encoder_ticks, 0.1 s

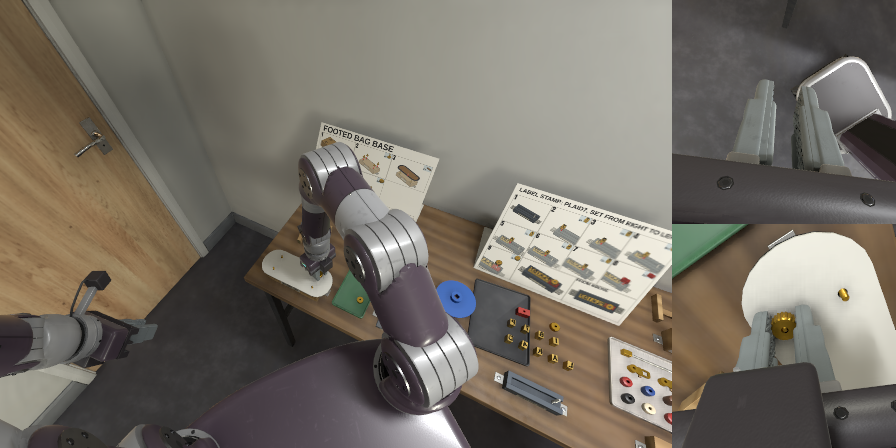R joints -6 54 22 94 0 11 166, 434 -152 57, 0 0 -100, -34 94 0, 19. L joints 30 -2 25 132 56 27 57, 331 245 294, 30 -26 -92, -67 -74 -1, 18. Torso joints 857. Base. Head -23 53. Camera 11 -28 885, 56 -24 -80, -39 -92 0
1984,2657,2298,3113,2048,2173,3936,19,2385,2025,2337,3551,2681,2359,2698,18,857,0,0,2048,1788,2648

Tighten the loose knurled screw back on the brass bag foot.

1983,2659,2298,3111,2046,2174,3917,34,2385,2025,2337,3551,2680,2359,2698,18,857,0,0,2048,1789,2648
